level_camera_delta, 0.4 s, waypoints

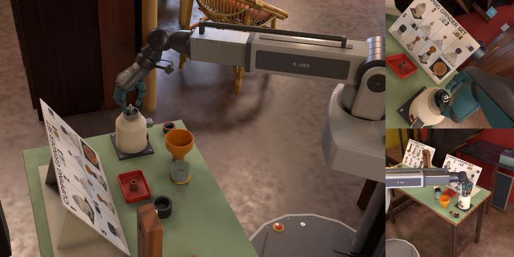R -141 960 1250, -1 100 0, -86 -1 -51, 33, tips 15 23 122, 24 71 123, 6 71 123, -8 30 73, -18 31 66. Camera 1132, 4 64 77, 100 -6 0

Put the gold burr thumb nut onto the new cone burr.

R522456503500500500500t500501500i500500500m500500500r499501504l501501504
